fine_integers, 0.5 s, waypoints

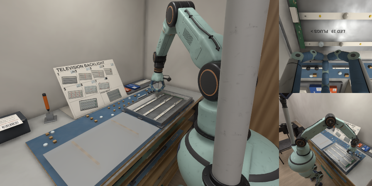R 432 -360 50, 1 0 -100, 51 86 0, 11, tips 0 -13 132, 12 7 132, -12 6 132. Base. Camera -83 498 440, 58 -73 -37, -78 -62 1
43213,-35969,4966,8220,30248,-41,1097,0,-1340,13206,1193,698,13200,-1157,644,13172,0,0,0

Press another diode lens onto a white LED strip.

33901,-37240,4566,8226,30318,-59,0,0,-786,12845,397,296,12601,-450,249,12673,-3,-18,1
